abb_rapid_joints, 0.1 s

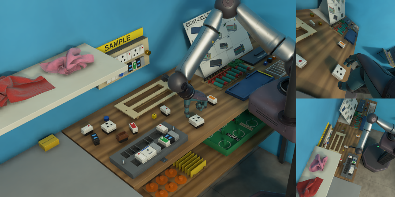R joints -23 61 48 99 118 -86 0, 341 277 85, 2 1 -100, 19 -98 -1, 57, tips 15 11 125, 23 83 126, 7 83 126, -10 40 66, -21 39 60. Torso joints 740. Base. Camera -805 1108 1148, 72 -39 -57, -50 -86 -5
MoveAbsJ [-23.2,61.4,47.9,98.9,118.4,-85.6,-0.1], vmax, fine, tool0;
g_MoveTo 57.5;
Set_thumb [14.9,10.5,124.5];
Set_index [23.3,82.9,125.6];
Set_middle [6.6,83.0,125.5];
Set_ring [-10.0,40.0,66.1];
Set_little [-21.1,38.7,59.8];
Set_torso [739.9];
Set_base [0.0,0.0,0.0];

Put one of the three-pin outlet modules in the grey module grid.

MoveAbsJ [-21.6,63.7,46.3,98.3,119.4,-84.4,1.9], vmax, fine, tool0;
g_MoveTo 58.0;
Set_thumb [15.0,10.6,124.5];
Set_index [23.3,83.1,125.6];
Set_ring [-10.1,40.1,65.7];
Set_little [-20.8,38.6,59.9];
